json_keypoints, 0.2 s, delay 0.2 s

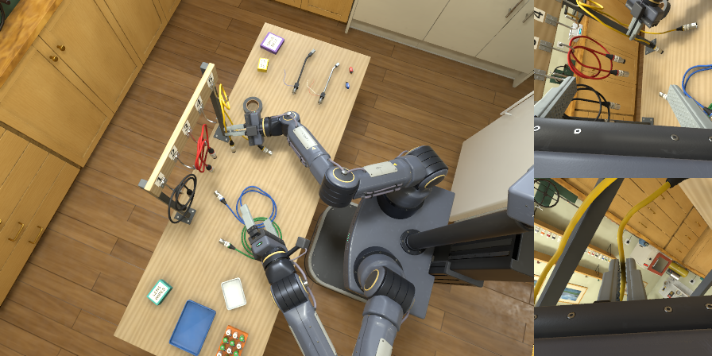R 712 -111 165, 90 37 -21, -42 69 -59, 7. L 487 158 334, 64 -66 -39, -53 -1 -85, 110. Base. Camera 403 282 1222, 11 -26 -96, -93 -37 -1
{"right": {"points": [603.9, -155.5, 189.9, 718.0, -120.1, 172.9, 706.6, -101.4, 156.8]}, "left": {"points": [409.7, 237.0, 381.5, 452.4, 157.2, 279.4, 521.4, 159.1, 389.6]}, "base": [0.0, 0.0, 0.000]}

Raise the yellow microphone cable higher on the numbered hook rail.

{"right": {"points": [599.5, -150.6, 199.2, 713.4, -117.1, 178.8, 704.7, -101.3, 167.2]}, "left": {"points": [410.0, 236.9, 381.4, 452.8, 157.1, 279.3, 521.7, 159.0, 389.4]}}
